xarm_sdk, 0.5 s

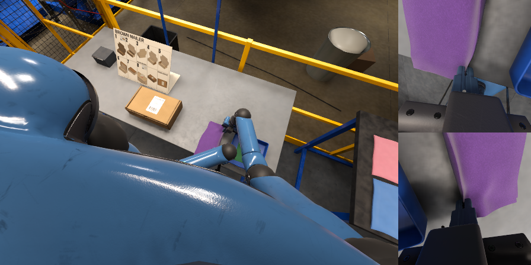R 509 42 22, 0 24 -97, 1 97 24, 2. L 311 42 23, 0 24 -97, 0 -97 -24, 2. Base. Camera 84 24 896, 36 17 -92, 42 -91 0
right.set_servo_cartesian([509.1, 41.6, 21.8, 166.1, -0.2, 179.7])
right.set_gripper_position(19)
left.set_servo_cartesian([310.7, 41.9, 22.7, -166.0, 0.1, -0.1])
left.set_gripper_position(21)
base.move(0.0, 0.0, 0.0)

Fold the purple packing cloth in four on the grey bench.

right.set_servo_cartesian([505.0, 38.3, 22.3, 166.0, 0.1, 180.0])
right.set_gripper_position(183)
left.set_servo_cartesian([306.3, 37.8, 23.4, -165.8, 0.2, -0.2])
left.set_gripper_position(148)
